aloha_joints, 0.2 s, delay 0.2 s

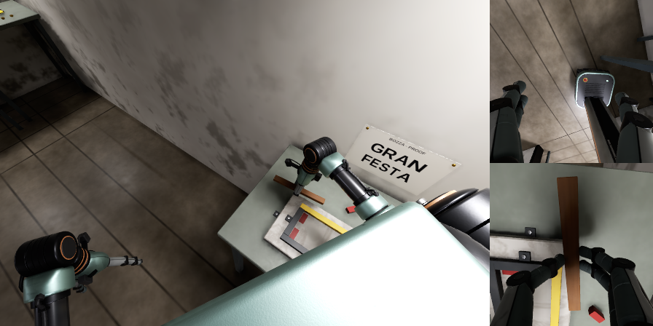R joints -6 31 101 33 -90 59, 399 -378 956, 5 4 -100, 60 -80 0, 17, tips 0 -17 144, 12 17 146, -12 17 146. L joints -8 12 118 13 -109 96, 362 279 1001, 0 0 -100, 0 -100 0, 126, tips 0 75 145, 12 -74 147, -12 -74 147. Torso joints 924. Base. Camera 118 -31 1676, 53 -24 -81, -41 -91 0
[-0.142, 0.212, 2.060, 0.221, -1.908, 1.675, 1.00, 0.000, 0.075, 0.145, 0.012, -0.074, 0.147, -0.012, -0.074, 0.147, -0.111, 0.546, 1.766, 0.581, -1.570, 1.024, 0.13, 0.000, -0.017, 0.144, 0.012, 0.017, 0.146, -0.012, 0.017, 0.146, 0.924, 0.000, 0.000, 0.000]

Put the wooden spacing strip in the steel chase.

[-0.142, 0.212, 2.060, 0.221, -1.908, 1.675, 1.00, 0.000, 0.075, 0.145, 0.012, -0.074, 0.147, -0.012, -0.074, 0.147, -0.124, 0.545, 1.769, 0.577, -1.559, 1.069, 0.02, 0.000, -0.005, 0.140, 0.012, 0.008, 0.142, -0.012, 0.008, 0.142, 0.924, 0.000, 0.000, 0.000]
